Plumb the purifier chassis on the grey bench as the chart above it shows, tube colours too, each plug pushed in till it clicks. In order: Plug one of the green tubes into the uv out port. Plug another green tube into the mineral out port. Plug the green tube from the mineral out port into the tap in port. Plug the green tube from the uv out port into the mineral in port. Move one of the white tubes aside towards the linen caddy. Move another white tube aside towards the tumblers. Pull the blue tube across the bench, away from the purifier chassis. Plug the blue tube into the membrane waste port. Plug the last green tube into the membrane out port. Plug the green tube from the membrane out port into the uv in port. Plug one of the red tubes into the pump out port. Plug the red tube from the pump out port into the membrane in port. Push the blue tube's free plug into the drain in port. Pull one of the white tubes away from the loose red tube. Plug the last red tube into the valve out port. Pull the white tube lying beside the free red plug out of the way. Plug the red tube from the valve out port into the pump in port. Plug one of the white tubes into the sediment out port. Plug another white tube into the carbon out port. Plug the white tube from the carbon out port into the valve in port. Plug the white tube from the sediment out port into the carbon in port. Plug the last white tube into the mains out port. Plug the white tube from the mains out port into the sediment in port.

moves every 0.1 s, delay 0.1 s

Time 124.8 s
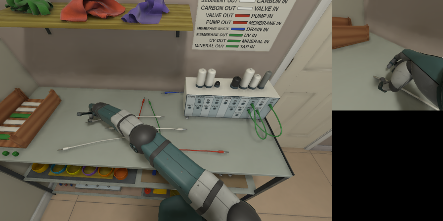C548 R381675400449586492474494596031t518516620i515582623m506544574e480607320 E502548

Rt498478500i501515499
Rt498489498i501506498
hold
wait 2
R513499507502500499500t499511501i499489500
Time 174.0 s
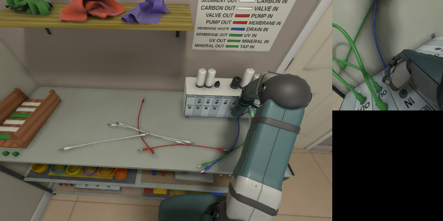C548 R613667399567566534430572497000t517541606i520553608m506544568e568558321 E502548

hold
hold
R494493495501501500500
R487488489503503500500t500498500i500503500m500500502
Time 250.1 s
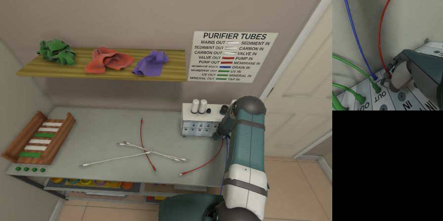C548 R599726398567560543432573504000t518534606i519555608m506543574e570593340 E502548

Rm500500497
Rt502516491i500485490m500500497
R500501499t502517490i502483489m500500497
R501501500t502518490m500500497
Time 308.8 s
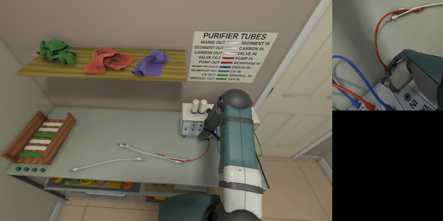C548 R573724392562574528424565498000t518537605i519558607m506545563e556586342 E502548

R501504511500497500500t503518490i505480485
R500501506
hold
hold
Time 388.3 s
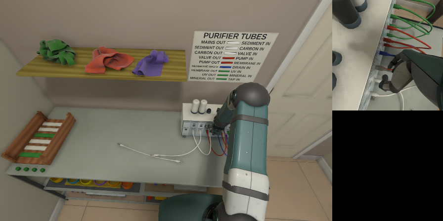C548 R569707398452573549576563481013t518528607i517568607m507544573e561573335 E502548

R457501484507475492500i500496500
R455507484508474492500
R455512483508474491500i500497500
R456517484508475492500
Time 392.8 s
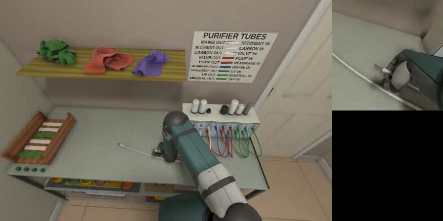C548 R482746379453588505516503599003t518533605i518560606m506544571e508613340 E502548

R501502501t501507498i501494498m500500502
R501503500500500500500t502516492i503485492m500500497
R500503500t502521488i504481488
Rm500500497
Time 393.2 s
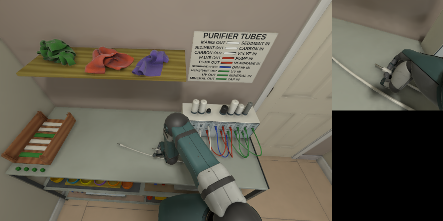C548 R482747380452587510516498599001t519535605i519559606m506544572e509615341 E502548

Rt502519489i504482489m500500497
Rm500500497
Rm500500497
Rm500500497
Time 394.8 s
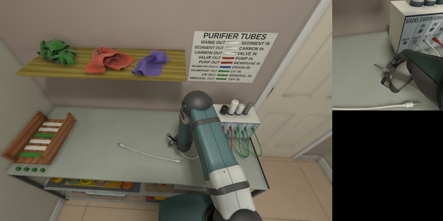C548 R507722384440578515560532574000t518537605i519559607m507545562e526586341 E502548

R541484506489526509500t503520488i505480487
R542487506489526508500
R542489506489527508500
R542491506490527508500
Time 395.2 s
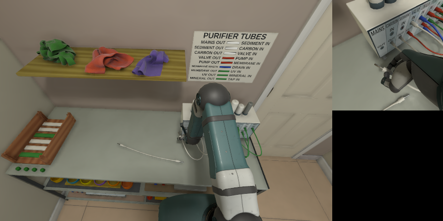C548 R524715386438574526576550541000t518537605i518558607m507545563e536577339 E502548

R541493507491526507500
R536498509492523506500
R529502511493518505500
R518504515496510502500
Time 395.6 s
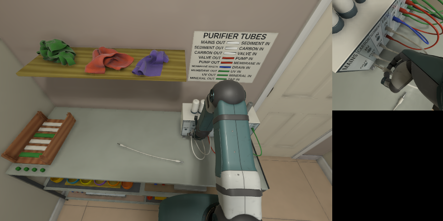C548 R540712390442572539579562504000t518537605i518558607m507545563e545574338 E502548

R509504516499504501500t502519489i504481487
R503503511500501500500t502515492i504485490m500500499
R501501505t501511495i502488493m500501498
Rt501509497i502490495m500500499
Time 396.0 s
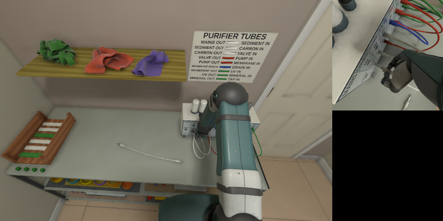C548 R545714396445572542577563494000t518537605i518558607m507545562e548577339 E502548

hold
Rt501509496m500500501
hold
hold
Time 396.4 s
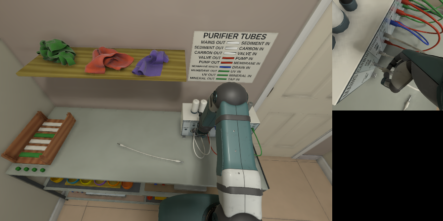C548 R545714396445572542577563494001t518536606i518558608m507545561e548577339 E502548

hold
hold
R499500500
hold
hold
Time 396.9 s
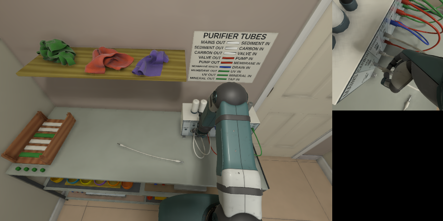C548 R544714396444572542577563494001t518536606i518558608m507546562e548577339 E502548

hold
R500499504
R500499508
R500499507
R500500504
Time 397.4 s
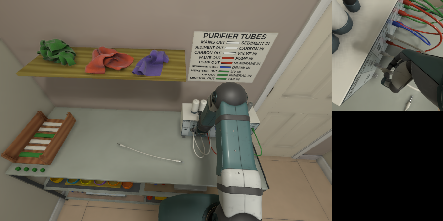C548 R544714398444572542577563494001t518536606i518558608m507546562e548578339 E502548

R501500504
R501500505
R501500505
R500500505
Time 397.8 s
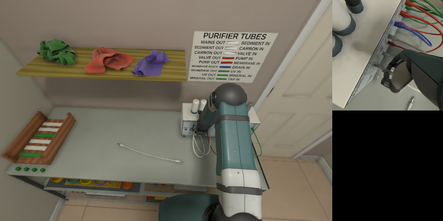C548 R545714400444572542577563494001t518536606i518558608m507546562e548578340 E502548

hold
hold
hold
R501499508501498499500
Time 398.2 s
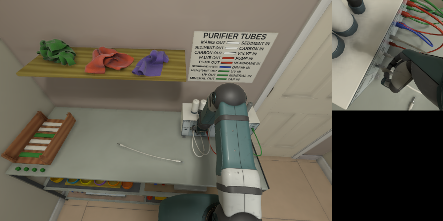C548 R545714401444572542577563494001t518536606i518558608m507546562e548579340 E502548

R502499514501497499500t501507497i501493496
R502500510t500502499i500497499
R501500504t500499500i500501500
Rt501497500i500503500
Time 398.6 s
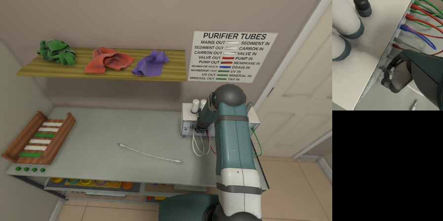C548 R545713404444572541578563496002t517535606i518559608m507546562e548580340 E502548

R500500500500499500500t501495500i500505499
R501499500t500494501i499506500m500499505
R502499498i499504500m500499506
R501499491t500498500m500498508
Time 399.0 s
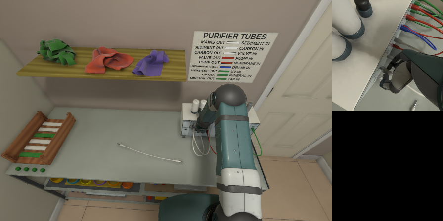C548 R545713404444572541578562497010t518529606i518564608m507545565e548580340 E502548

R500500484500501500500t500501500i500499500m500499508
R498501488t500504499i500497499
R497503495t500501500i500499500
R497504500t500503499i500497499
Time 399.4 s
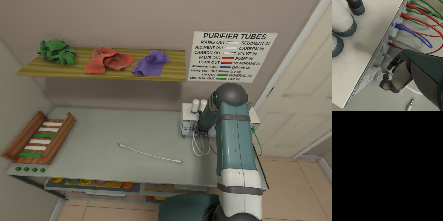C548 R545713400444572542578563496008t517530606i518564607m507543573e548578340 E502548

Rt500499500i500500501
Rt500502499i500497499
R500499499500500500500t500503501i500496501
hold
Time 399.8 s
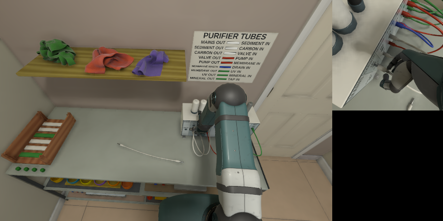C548 R545714400444572541578563496006t517531606i518562607m507544574e548579340 E502548

Rt500503501i500496501
Rt500503500i501495500
Ri501494500
Rt500502499i501494499
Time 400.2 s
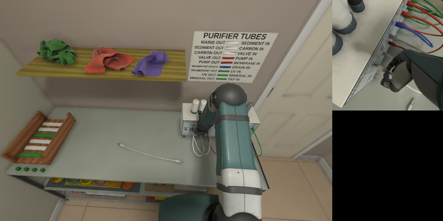C548 R545714399444572541578563496000t517535607i519557608m507544574e548579340 E502548

Rt501502498i501496497
Rt502512493i503487492m500500498
Rt503520487i504481486m500500497
Rt503522486i505480485m500500497
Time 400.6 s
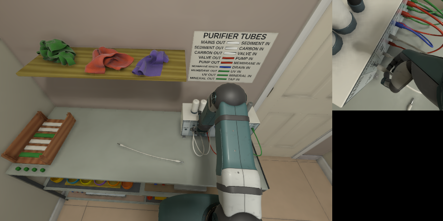C548 R545714399444572541578563496000t518536605i519554607m507544573e548579340 E502548

Rm500500497
Rm500500497
Rm500500497
Rm500500497
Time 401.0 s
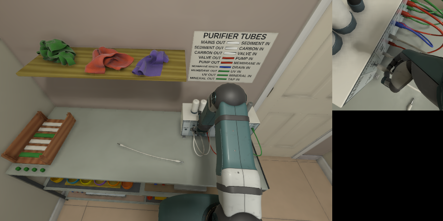C548 R545714399444572541578563496000t518538605i519553607m507544569e548579340 E502548

Ri505480486m500500497
R500499502
R500499505m500500497
R500499507
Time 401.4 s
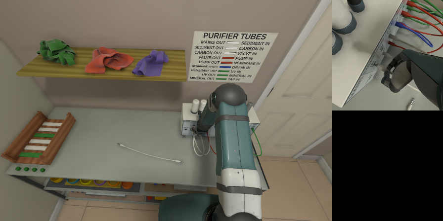C548 R544714400444572541578563496000t518538605i519553607m507544566e548579340 E502548

R500498509
R501498511m500501499
R501498512
R501498513
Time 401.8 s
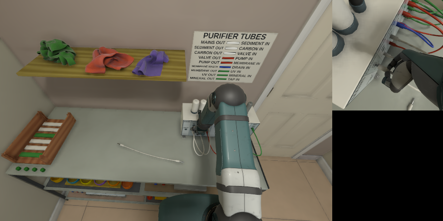C548 R545714401444572541578563496000t517539603i519554608m507544563e548579341 E502548

R501498514
R501497515
R501497516
hold
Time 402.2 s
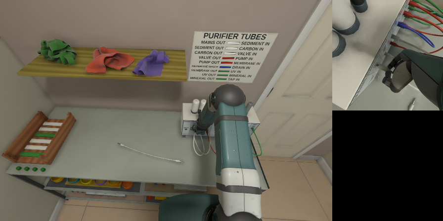C548 R545714403444572541578563495000t516540603i519554608m507545563e548580341 E502548

Rt504518490i505479483
R502497509
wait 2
R502496511
R502496512
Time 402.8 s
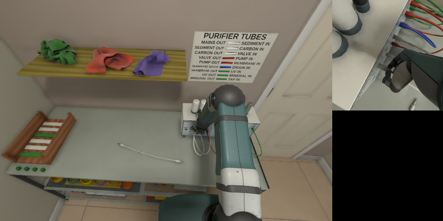C548 R545715403444572541578563495000t517540603i519553608m507545563e548581341 E502548

R502496512
hold
hold
R502496506t504516492i505482486
R502496502t502506498i502493493m500499504
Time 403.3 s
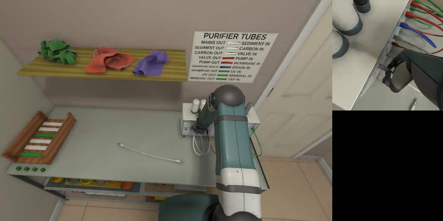C548 R545715404444572541578563495000t517540603i519553608m507545563e548581341 E502548

R502496501t501494504i499507498m499499509
R503495501t501490503i499512499m499500508
R506488497500500500500t500489503i498512499m500500506
R507483490500500499500t500492501i498509500m500499503
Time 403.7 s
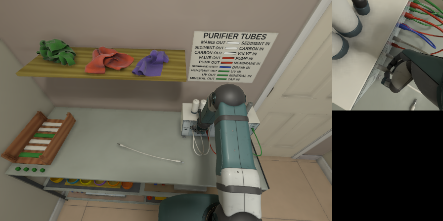C548 R545713403444572542578563496001t517535606i519559607m506544570e548580340 E502548

R501479481503492497500t500497500i499502500m500500502
R494481472506483493500i500499500m500500502
R487487467509476490500t500501500
R482495467510473489500
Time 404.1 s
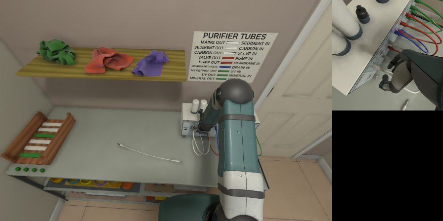C548 R546706396443573538580559508012t517528606i517566608m506543574e549571336 E502548

R480500467510471487500
R480502467510471486500
R480503467510472486500
R479505467510473486500
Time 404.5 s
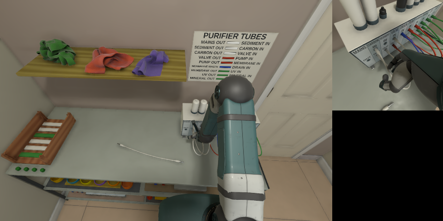C548 R539705381444579526578540548011t517529607i517566608m506543574e546568334 E502548

R479507468510473485500
R479511468511473484500
R480518470511474484500
R481527471510476485500
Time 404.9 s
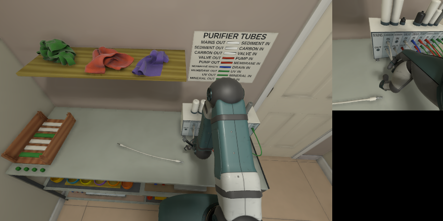C548 R531708367454587518559514580010t517529607i517565608m506543574e541572336 E502548

R483538474509479486500
R485545478508482488500
R488547484506486491500
R492543489505491494500
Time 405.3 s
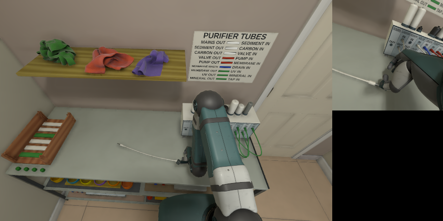C548 R525723356467593517531493595010t517529607i517565608m506543574e534593344 E502548

R495533493503495497500
R497523495502497498500
R499513498
hold
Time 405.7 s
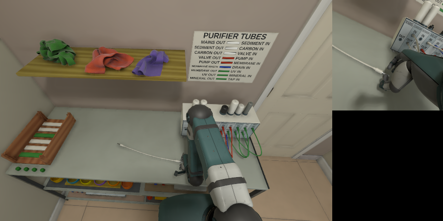C548 R523738353471594519521487597010t517529607i517565608m506543574e531611347 E502548

R500501500
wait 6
R501500500
hold
hold
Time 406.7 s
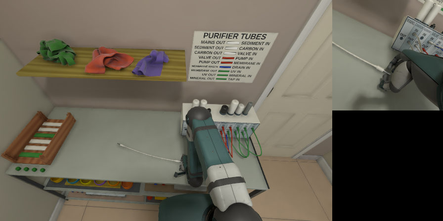C548 R523739353471594519521486597010t517529607i517565608m506543574e531613347 E502548

hold
R495504508496499499500
R490508515493497499500
R488511517492497499500
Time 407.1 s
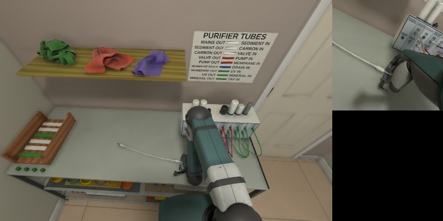C548 R521740355472595516520490598010t517529607i517565608m506543574e530612347 E502548

R490512514493498499500
R494512509495499499500
R497510504t500504500i500495500
R499506501
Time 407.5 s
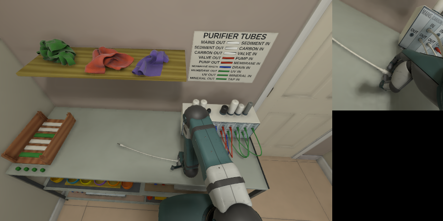C548 R518746359473596507517498599010t517529607i517565608m506543574e528610346 E502548

hold
Rt500500499i500498499
Rt500504497i501495497m500500497
Rt501508495i502491495
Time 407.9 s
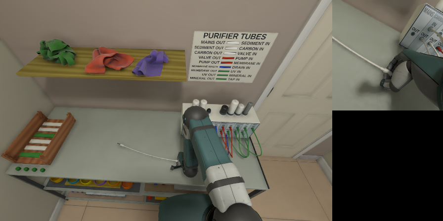C548 R518746359473596507517498599005t518532606i518561607m506543574e527611346 E502548

R501500501500498498500t501508497i501493497m500500497
R503500508499490490500t501505499i501495499m500500497
R506499516499480482500t500503500i500497500m500500497
R508499521500474478500t500501500i500498500m500500497
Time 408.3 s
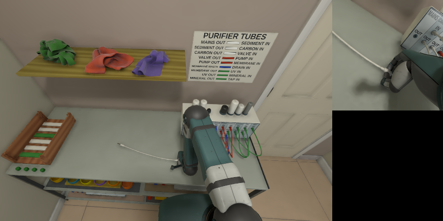C548 R519747362481598504507498600001t518535605i519558607m506543570e528610346 E502548

R509499521502473477500t500501500m500500497
R509499520504472477500t500499500i500499500m500500497
R508499520506473478500m500501498
R508500520508474479500i500500499m500501500
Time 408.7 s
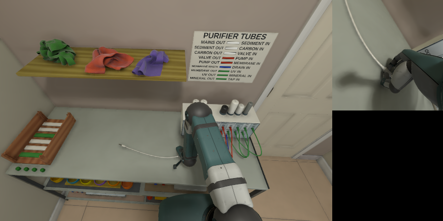C548 R524746370513599506467498594002t518534606i518559608m506543566e529606346 E502548

R508500519511476480500m500500501
R508500519513478481500i500499500
R508500518513482483500t500499500i500501500m500499500
R505500511508489489500t500498500i500502500
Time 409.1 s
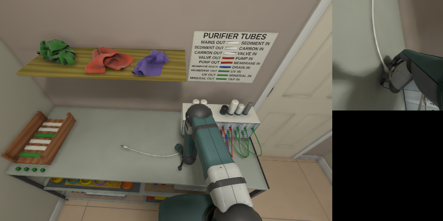C548 R528746379534589529437498578003t518533606i518559608m506544567e530609346 E502548

R502500504t500503499i501497499m500500507
R500501500501499499500t501512495i502489495m500500505
R500502500t502519490i504483490m500501501
R500502500t502520489i503483489m500500497
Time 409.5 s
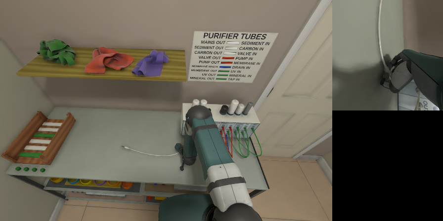C548 R529746382538585537432499573002t518534606i519558607m507543572e530611347 E502548

R500502500t503522487i504482488m500500497
Ri504482488m500500497
Rm500500497
Rm500500497
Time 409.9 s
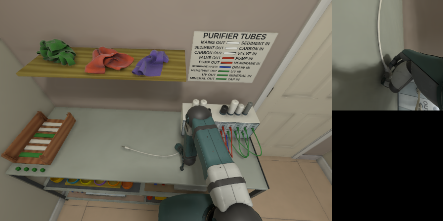C548 R529746382538585537432499573000t518536605i519558606m507544568e530611347 E502548

hold
R501500500m500500497
R501490500
R501477500
R501460501m500501499
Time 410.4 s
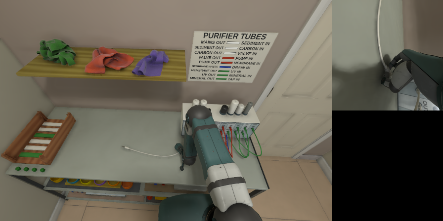C548 R529744381538585536432499573000t518536605i519558607m507544564e530610346 E502548

R502448502
R502442503
R503443504498499498500
R506453510495495493500
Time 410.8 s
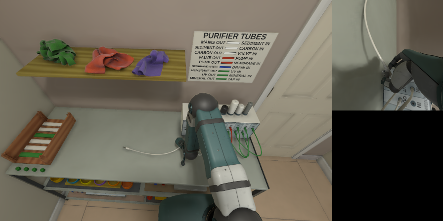C548 R529725382538585537432499573000t518536605i519558607m507544563e531590343 E502548

R509466515490490487500
R509483516486484483500
R507495514484480481500
R505502511483477482500
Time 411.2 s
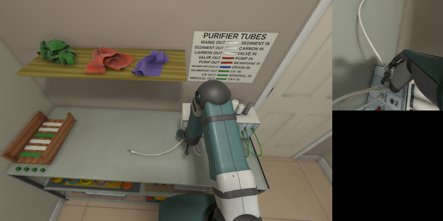C548 R532710387547582532424519562000t518536605i519558607m507544563e533573336 E502548

R504505509483476483500
R504515508482475485500
R503525507483475487500
R503532509485479490500
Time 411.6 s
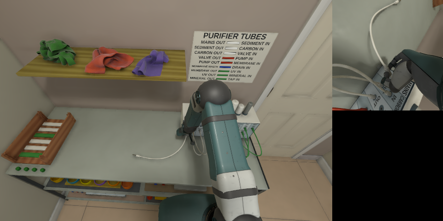C548 R534712391556577531417550525000t518536605i519558607m507544563e533575338 E502548

R502533511489483493500
R502524513493491497500
R501514515497496499500
R500505511
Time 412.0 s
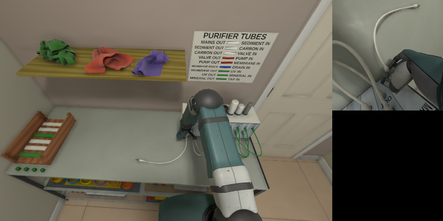C548 R536725396557576532421561496000t518536605i519558607m507544563e533588343 E502548

R500502505
hold
hold
hold
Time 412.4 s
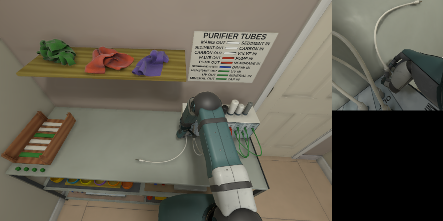C548 R536726399556576532421561495000t518536605i519558607m507544563e533591344 E502548

hold
R499500500
hold
R499500500
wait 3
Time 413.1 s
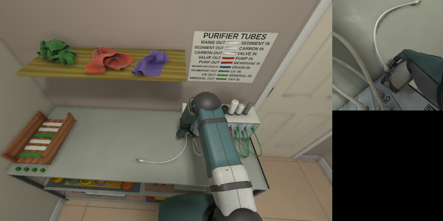C548 R535726399556576532421561495000t518536605i519558607m507544563e533591344 E502548

R500500503
R501500505
R501500505
R500500504
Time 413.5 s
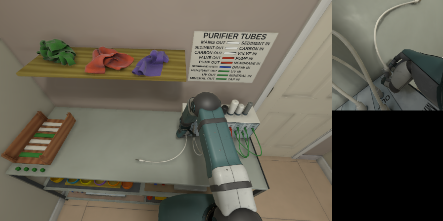C548 R536726400556576532421561495000t518536605i519558607m507544563e533592344 E502548

R500500504500501500500
R500500505
R501500505
R501500505
